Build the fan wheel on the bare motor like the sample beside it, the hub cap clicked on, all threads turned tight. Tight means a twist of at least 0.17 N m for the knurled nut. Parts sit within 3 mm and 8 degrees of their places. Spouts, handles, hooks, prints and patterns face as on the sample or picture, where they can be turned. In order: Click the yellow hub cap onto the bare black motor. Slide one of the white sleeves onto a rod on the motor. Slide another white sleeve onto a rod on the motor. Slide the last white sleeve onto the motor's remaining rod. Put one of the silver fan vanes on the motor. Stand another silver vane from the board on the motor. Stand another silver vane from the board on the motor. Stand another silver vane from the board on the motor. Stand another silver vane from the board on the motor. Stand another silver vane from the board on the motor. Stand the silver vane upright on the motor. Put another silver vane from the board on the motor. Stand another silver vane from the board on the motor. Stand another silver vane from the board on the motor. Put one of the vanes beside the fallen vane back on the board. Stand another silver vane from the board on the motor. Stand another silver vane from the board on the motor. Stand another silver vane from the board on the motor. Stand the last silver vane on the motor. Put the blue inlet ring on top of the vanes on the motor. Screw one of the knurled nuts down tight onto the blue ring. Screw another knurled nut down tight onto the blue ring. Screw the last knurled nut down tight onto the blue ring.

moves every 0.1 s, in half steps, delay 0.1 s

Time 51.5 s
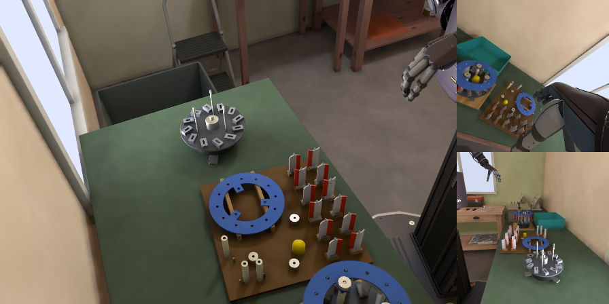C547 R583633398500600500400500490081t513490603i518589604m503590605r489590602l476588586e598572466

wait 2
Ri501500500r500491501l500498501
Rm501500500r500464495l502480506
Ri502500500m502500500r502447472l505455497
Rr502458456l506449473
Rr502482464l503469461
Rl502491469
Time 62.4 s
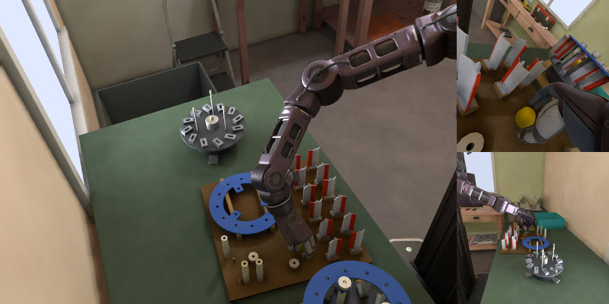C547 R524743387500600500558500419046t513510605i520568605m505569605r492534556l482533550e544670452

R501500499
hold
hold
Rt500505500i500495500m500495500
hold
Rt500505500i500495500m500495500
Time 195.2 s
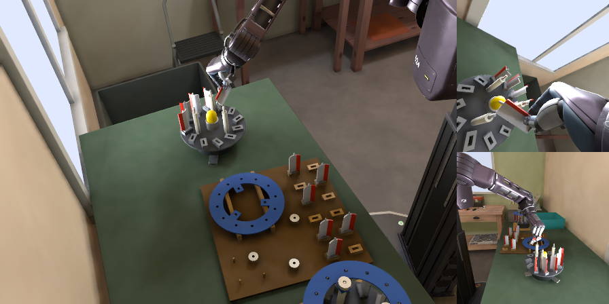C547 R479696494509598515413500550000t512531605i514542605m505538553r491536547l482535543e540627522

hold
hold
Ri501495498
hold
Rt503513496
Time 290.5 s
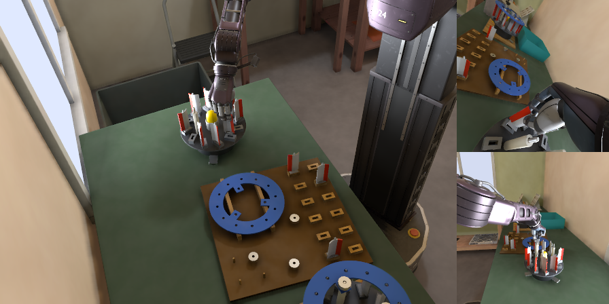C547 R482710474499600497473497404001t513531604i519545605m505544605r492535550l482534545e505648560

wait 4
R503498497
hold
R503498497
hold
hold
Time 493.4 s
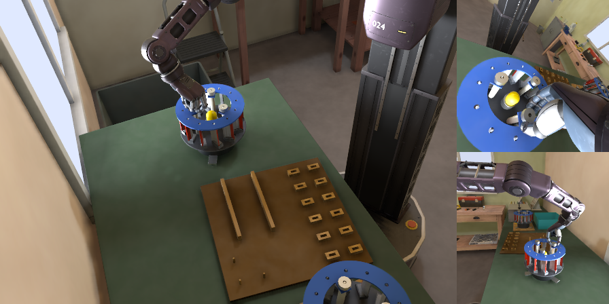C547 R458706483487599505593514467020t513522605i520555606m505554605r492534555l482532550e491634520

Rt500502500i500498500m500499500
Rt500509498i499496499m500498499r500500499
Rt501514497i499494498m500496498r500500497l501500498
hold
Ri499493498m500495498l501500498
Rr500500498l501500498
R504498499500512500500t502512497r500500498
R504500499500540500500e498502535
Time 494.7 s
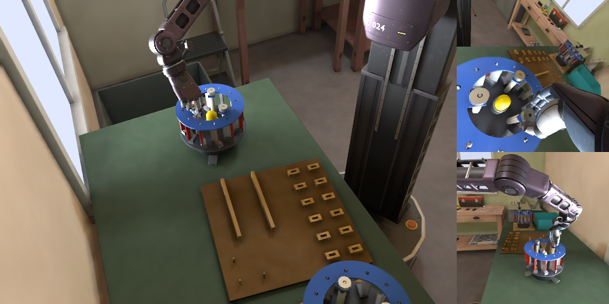C547 R458707483494599513546514412018t512523605i520553605m505553605r492533549l483533545e491631539

R503498500499606501500
R503498500499596501500r499501499l500501499e513504554
R503500500500590500500m500493497e512524547
R503498500500590500500e508524534
R504500499500590500500e504522518
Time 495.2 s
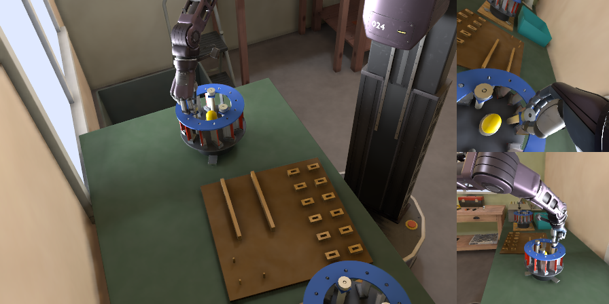C547 R457707483506599513460514409017t512523605i520553606m505552605r491535548l482534543e494632551

R503500500501598501500
R503498500501604501500
R503498500501610501500r500501499l500501499
R503500500501616501500
R503500500501618501500
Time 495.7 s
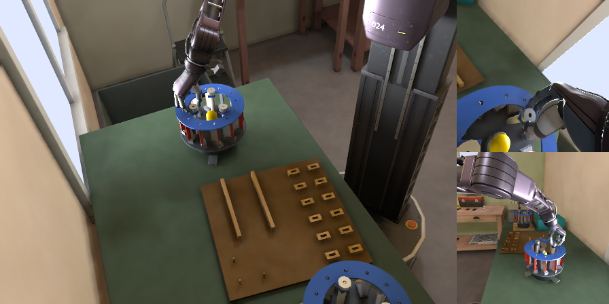C547 R458707484514599503404514475017t512523605i521553606m505553605r491536547l482535543e493634547

R504498499503618500500e485498429
R504500499501618499500
R504500499503618500500t505516495i498491497
R506500500503618500500e497448395
R504498499503614500500e504448397
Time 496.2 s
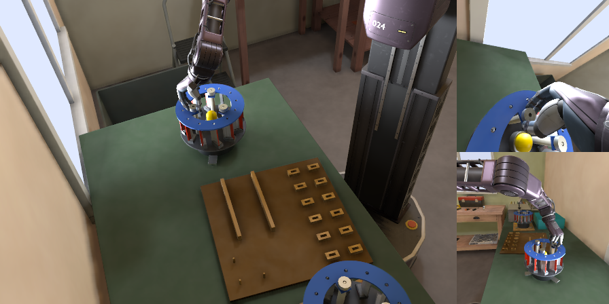C547 R458707484510599489431515571017t513524605i520554606m505552605r491536547l482535542e490629526

R503498497503600500500e509470420
R503498497501578501500e507488438
R501498499500544500500
hold
R500498497501504499500
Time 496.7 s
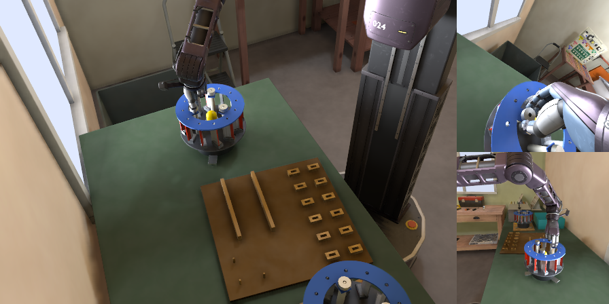C547 R458707484501599486490514598017t513524604i520554606m505552605r491536547l482535542e492625514

hold
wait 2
R501498499t502508498i499495499m500497499
R501496499t500501500i500500501m500499500
Rt500498500i500502500m500502500
R500496500500494500500t500496500i500504500m500504500
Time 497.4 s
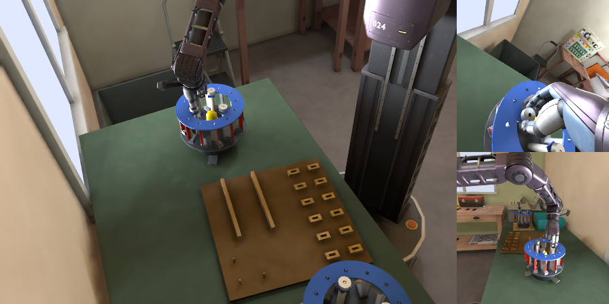C547 R458706484501599486491514599020t513522605i520555606m505553605r491536547l482535542e492625514

R500494500500472500500t500490500i500510499m500511500r500500501l500500501e501486510
R500494503500444500500m500512499r500498505l500498504
R500494503500414500500t500495500m500507500r500499504l500499503
R501494501500394500500t500499500i500501500r500498504l501499505e496492565
R501492499500384500500r500499504l501499503e495514588
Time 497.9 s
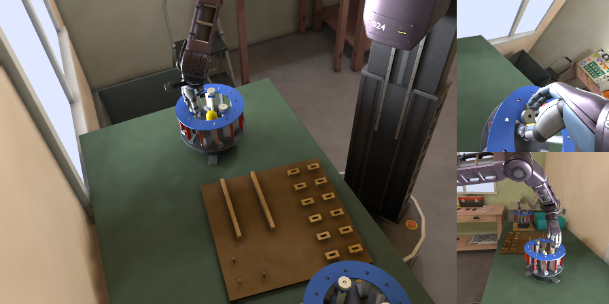C547 R458706484508599488447514584040t513513605i520565605m505566605r491534551l481534546e491621522

R500492497500384500500m500499500r500500504l501499503e498540602
R500494497500384500500e505550606
R500492497499386501500l500500501e512546599
R502494496499384501500r500500501l500500501e517534584
R502498496500384500500
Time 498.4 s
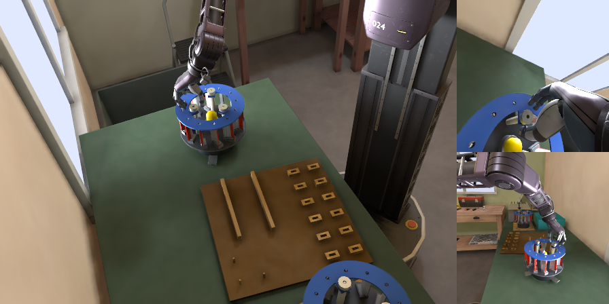C547 R457704483514599501401514496039t513513605i520565606m505565605r492534555l482533549e493631546

R502500496500390500500
R502500496499396499500
R503500497499402499500
R504500496499404501500
R506500497499404501500
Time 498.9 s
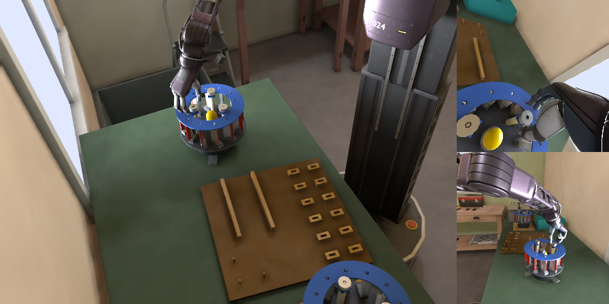C547 R458704483508599512445515418039t513513605i520565606m505565605r492534556l482533550e495633552

R506500497500404500500
R506502497500402500500
R507506499500396500500
R507506499500388500500
R506506500500382500500
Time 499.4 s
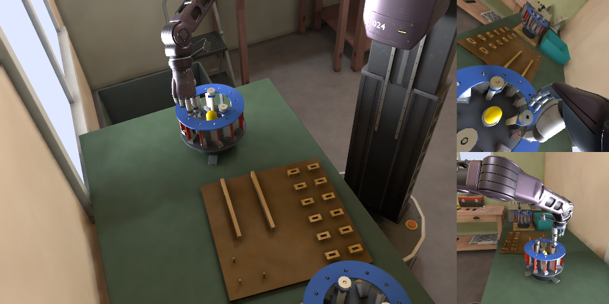C547 R458705483496599514530515406039t513513605i520565606m505565605r492534556l482533550e492638542

R507506502500384500500
R507506502500402500500e493504421
R506506500500428500500e495474422
R501500501500448500500e499460429
R500496503500470503500
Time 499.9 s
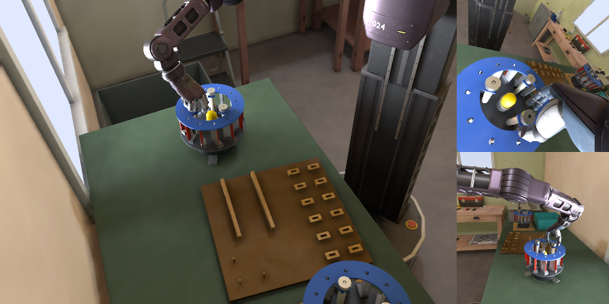C547 R459707483488599506590513459039t513513605i520565606m505565605r492534556l482533550e490636522

R500496503
hold
hold
Rt500502500i500498500m500499500
Rt500506500i500494500m500495500
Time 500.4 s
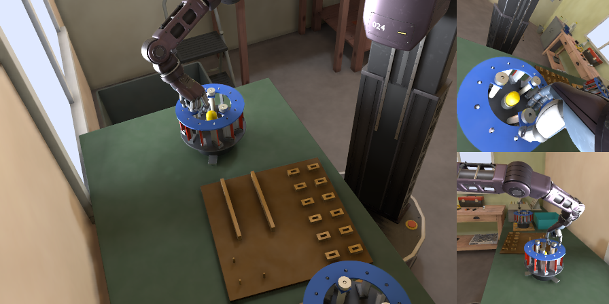C547 R458707483487599505593514467039t513514605i520565606m505565605r492534556l482533550e490635521

hold
Rt500505500i500494500m500495500
Rt500505500i500494500m500495500
Rt500505500i500494500m500495500
Rt500505500i500494500m500495500
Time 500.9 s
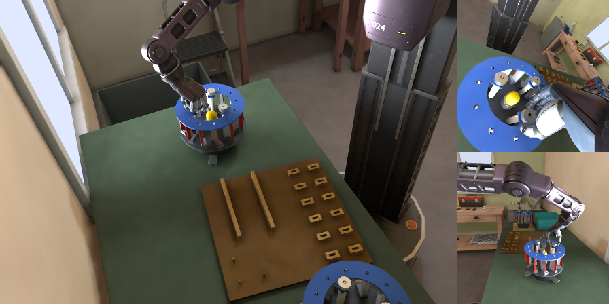C547 R458707483487599505593514467023t513521605i520556606m505557605r492534556l482533550e490635521

Rt500501500i500499500m500495500
Rm500495500
Rm500495500
Rt500508498i499493498m500499499
Rt501514497i499491498m500497498r500500498l500500498
Rt501514496m500496497l501500498
Ri499491498r500500497
Rl501500498
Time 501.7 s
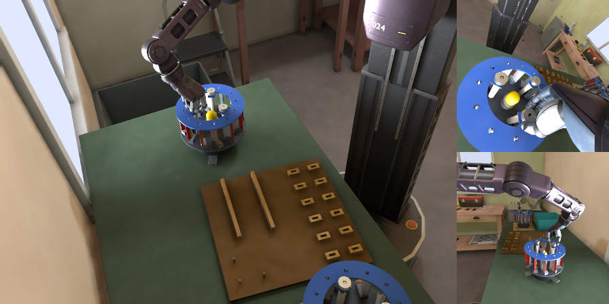C547 R458707483487599505593514467017t513523605i521554606m505553605r492534553l482533548e490635521

R504498499500516500500t501512497r500500498
R504498499500544500500r500500498l500500498
R503500500500576500500
R501500499500600500500t503513497m500497499r500500498l500500498
R500498500500612500500
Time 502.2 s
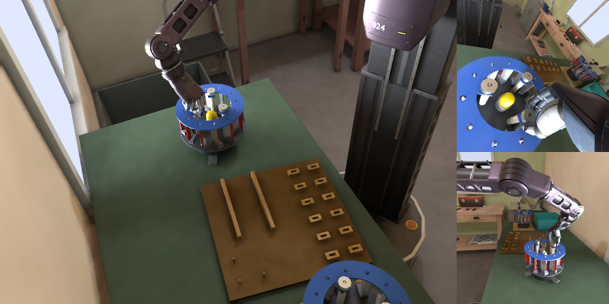C547 R458707483491599511567514427017t510523605i521553606m505552604r492534551l482533546e490633532

R500498500499616501500t505515496i497492497m500496499r500500498l500501498
R500498500499610501500t505516495i497491497m500495498r500501498
R501498501499600501500t506517495i497490497m500494498
R503498500500596500500l500501499e512508550
R503500500500592500500r500501499e510532548
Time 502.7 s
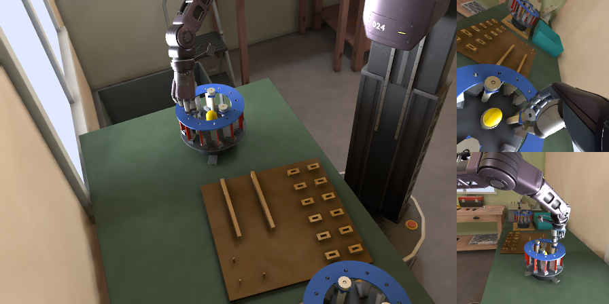C547 R458707483503599514480514403017t510523605i520553606m505552605r492534548l482534544e493629548

R501498501500588500500e508530534
R504498502500590500500
R503500500501598501500
R503500500501606501500
R504500502501612501500t506517495r499501499
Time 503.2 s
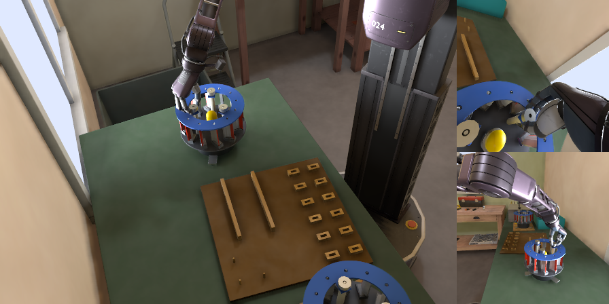C547 R457707483512599506414514451017t511524605i520554606m505552605r492535547l482535543e494633551

R504500502500616500500e485512456
R504500502503618500500
R506500500503620500500e483500428
R506500500503618500500
R506500500501618499500
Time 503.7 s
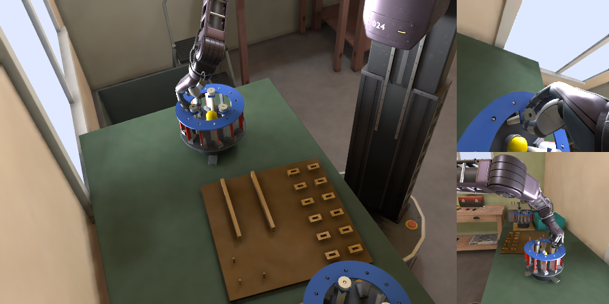C547 R458707484512599492415514550017t512524605i520554606m505552605r491536547l482535543e491634536

R506500500501616499500e498446397
R504498499503612500500t506516495i498488496e505452401
R503498497503596500500e507478421
R503498497501572499500e507490444
R501498499501540499500
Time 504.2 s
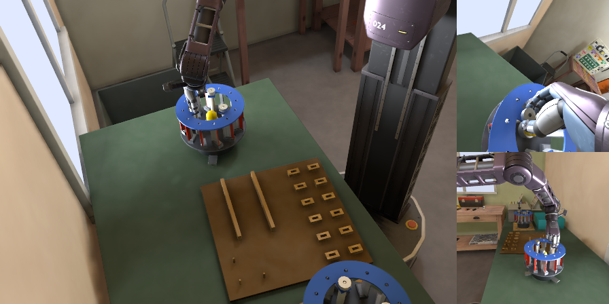C547 R458707484502599486484514598017t513524605i520554606m505552605r491536547l482535543e492625515

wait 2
R501498499t504515496i499489497m500495498
R501496499t502507498i500495498m500498499
Rt500499500i500501500m500501500
R501496499500496500500t500497500i499503500m500503500
R500494500500472500500t500496500i499504500m500504500
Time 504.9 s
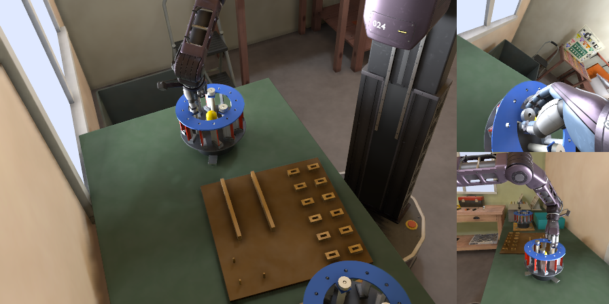C547 R458707484501599486490514598021t513522605i520556606m505554605r491536547l482535543e492625514

R499494501500444500500t500490500i500511499m500512500r500500501l500499502e501478521
R499494501501414499500t500493500i500509499m500512500r500498505l500499504
R500492500501394499500i500505500m500508500r500499504e497490564
R501492499500384500500m500502500e494520592
R503492497499384499500i500499500m500499500r501498503l501500501e498542607
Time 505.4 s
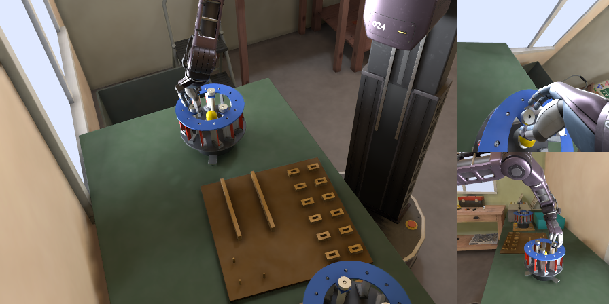C547 R458705483511599491424514563039t513514605i520566606m505566605r491535551l481534547e491623527

R500492497500384500500r501498503l501500501e505546603
R500494497499384501500l500500501e511550595
R502496496499384501500l500500501
R503498497499386501500r499501502l500499502
R503498497500388500500
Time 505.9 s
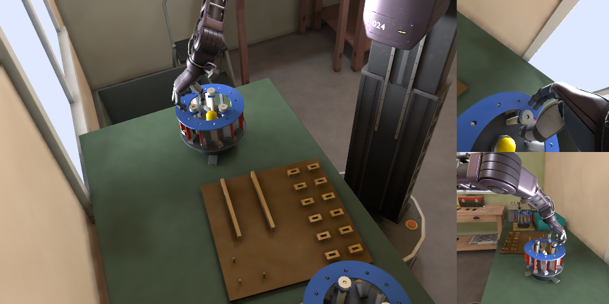C547 R458704483513599505407514466039t513514605i520565606m505565605r492533554l482533548e493632549

R502500496500396500500r500501501l500500501
R502500496500402500500
R504500496500404500500l501500501
R504500499500404500500
R506502497499402501500
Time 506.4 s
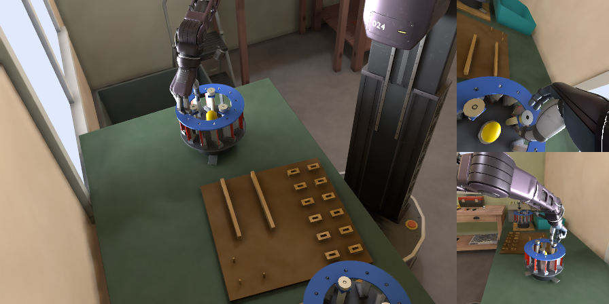C547 R458704483505599514468515407039t513514605i520565606m505565605r492534555l482533550e494634552

R506502497499402499500
R507504499500396500500
R507506499500388500500
R508508500500384500500
R507506502500382500500
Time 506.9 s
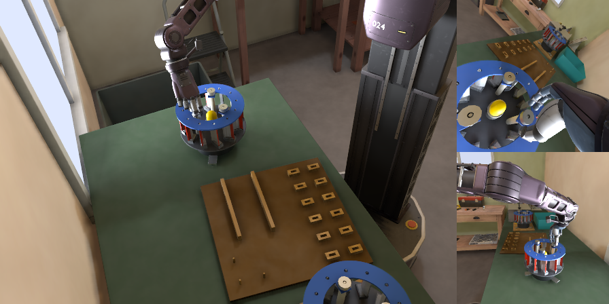C547 R458706483492599512557514419039t513514605i520565606m505565605r492534555l483533550e491639538

R504506502500402500500e493506418
R506504500500428500500e493478423
R504500502501448501500
R500496503501470501500e501472455
R500498503
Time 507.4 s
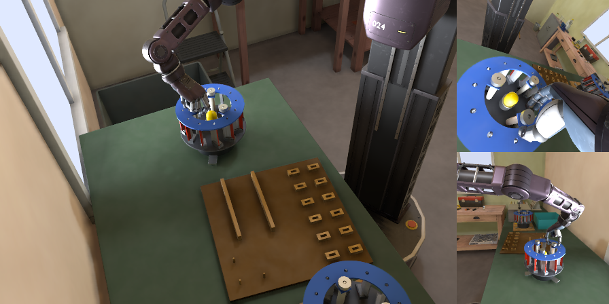C547 R458707483487599505593514466039t513514605i520565606m505565605r492534555l483533550e490636521

hold
hold
hold
hold
Rt500506500i500495500m500495500
hold
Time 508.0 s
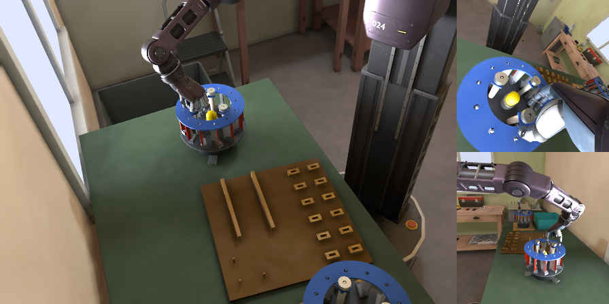C547 R458707483487599505593514467038t513514605i520565606m505565605r492534555l483533550e491635521

Rt500506500i500494500m500495500
Rt500505500i500494500m500495500
Rt500505500i500494500m500495500
Rt500503500i500494500m500495500
Rt500500499i500494500m500495500
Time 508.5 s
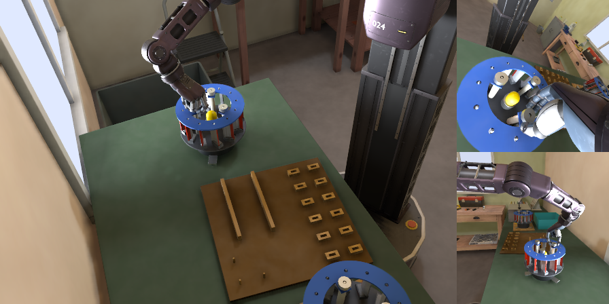C547 R458707483487599505593514467022t513521605i520555606m505556605r492534555l483533550e491635521

Ri500499499m500495500
Rm500495500
Rt500507499i499495499m500499499
Rt501512498i499492499m500498498r500500498l500500498
Rt501513497m500496497
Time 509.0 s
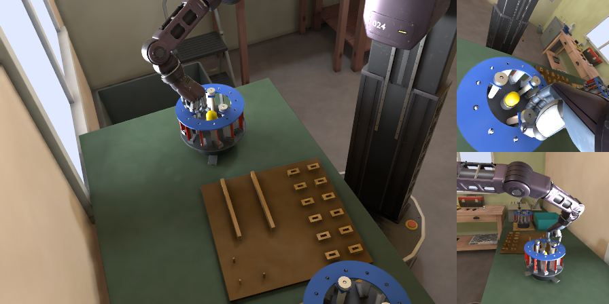C547 R458707483487599505593514467019t513521604i520553606m505553605r492534555l483533550e491635521

Ri499492498r500500497l500500498
Rl501500498
R503498500499506501500r500500498
R503500500499530501500t501512497r500500498l500500498
R503500500500560500500r500500498l500500498
R501498499500590500500m500495498r500500498l500500498
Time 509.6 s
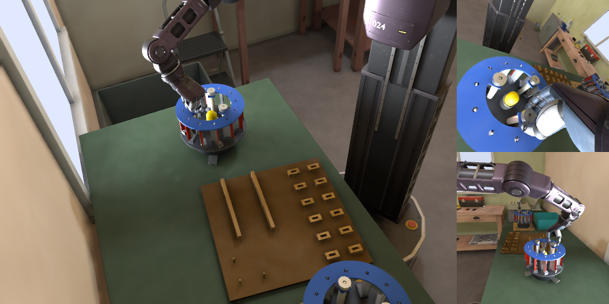C547 R458707483488599506587514454018t512522604i521552606m505553605r492534551l483533546e490634526

R500498500500608500500t503513497i498492497r500500498l500500498
R500498500500616500500t503514496m500494498r500501498e511508601
R500500500500616500500t503516496i498491497m500493498l500501499e515514594
R499498501499608501500t504516496
R501498501499598501500r499501499l500501499
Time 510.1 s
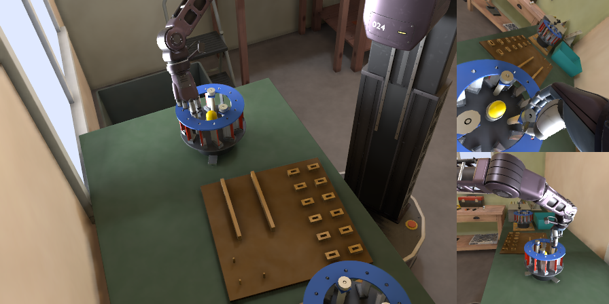C547 R458707483499599514511514402018t511522604i521552606m505553605r492534548l482534544e493633547

R503500500500592500500l500501499e511490534
R503500500500590500500e508504526
R503500500500586500500
R503500503503592500500t505515496r500501499
R503500503503600500500
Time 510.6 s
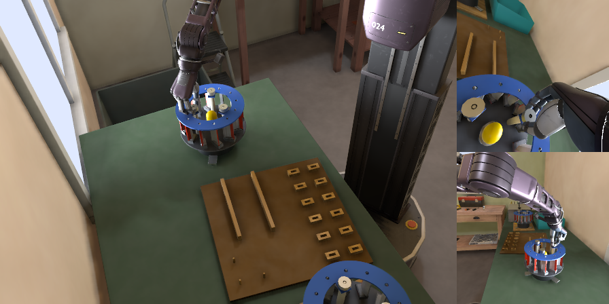C547 R458707483510599510437514424018t511523604i521552606m505553605r491535548l482535543e494633552

R503500503501608501500
R504500502501616501500
R504500502503620500500
R506500500503620500500
R507500502503620500500e487496426
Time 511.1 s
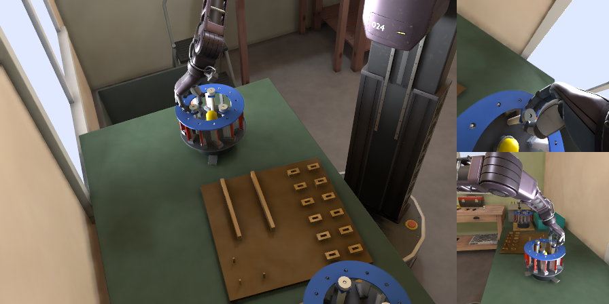C547 R457707484514599497402514512018t512523604i521552606m505553605r491536547l482535543e491633541

R507500502503620500500t506515496m499492496e491476409
R508500500503620500500e496460404
R507498499503622500500e502464398
R506498497501610499500e508474412
R504498499501590499500e509486431
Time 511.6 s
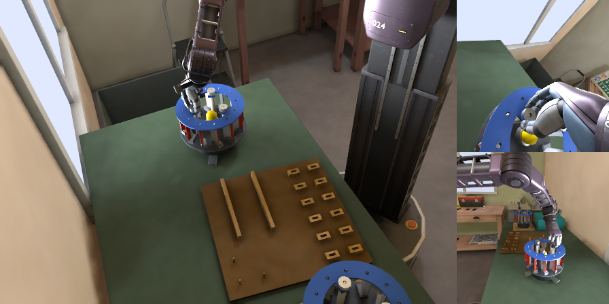C547 R458707484505599486463514592017t514523605i521553606m504552604r491536547l482535543e491626518

R503498497501562499500t502514496i498489497m500494498e508494453
R503498497503530500500
hold
hold
Rt502511497i498492497m500495498
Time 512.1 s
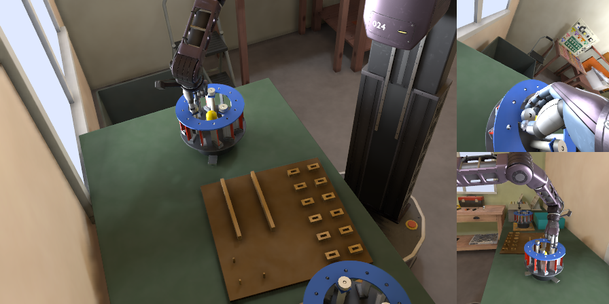C547 R458707484500599486499514599017t513523604i521553606m504553605r491536547l482535543e492625512

R501496499t501504499i499497499m500498499
Rt500499500i500501500m500501500
R501496499499496499500t500497500i500503500m500503500
R503494500500472500500t500495500i500505500m500505500
R501494501500442500500t500490500i500513499m500511500r500500503l500500502
R500494503500412500500t500494500i499510499m501509500r500499503l500499503
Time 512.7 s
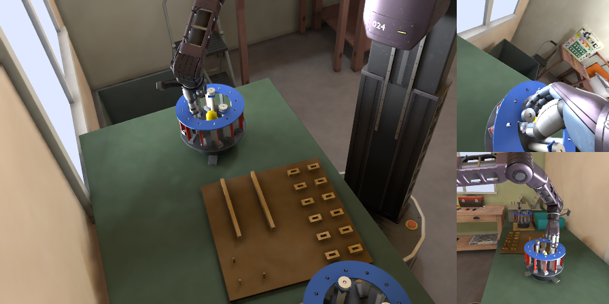C547 R458706483503599487479514597031t513517605i521560606m504560605r492536548l482535543e492623514

R500494503500392500500i499505499m501505500r500498506l500498505
R500492500500382500500i499500500r500499503l500499503e495504588
R502492496500382500500r500500503l500500502e495538605
R499492496499384501500r500500502l501500501e502550609
R500494497499382501500r500499502l501500501e510554606
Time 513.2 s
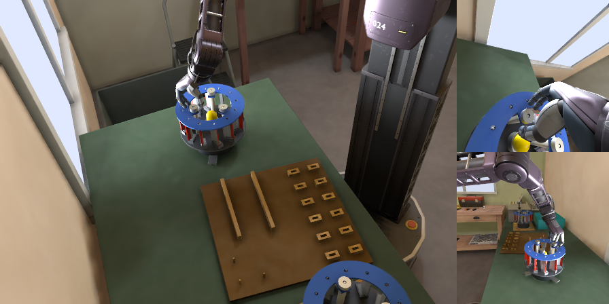C547 R458705483514599496407514533039t513514605i520565605m505565605r492534553l482533548e491627536

R502494496500382500500r500500502l500500501
R501496499500382500500l500500501
R502498496500386500500r500500501l500500501
R503500497497392500500
R503500497497402500500
